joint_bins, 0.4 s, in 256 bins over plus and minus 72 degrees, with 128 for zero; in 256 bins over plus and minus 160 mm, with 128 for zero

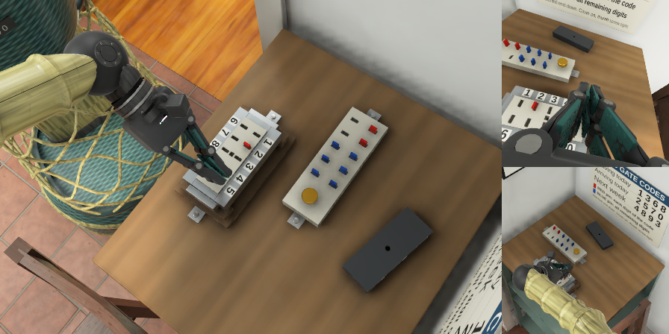R joints 118 17 65 127 52 69 110, 646 130 117, 72 18 -67, 24 -97 0, 3. Torso joints 593. Camera 954 64 858, -34 14 -93, 62 78 -11

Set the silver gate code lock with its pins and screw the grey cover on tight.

126 127 127 128 125 128 130 0 128
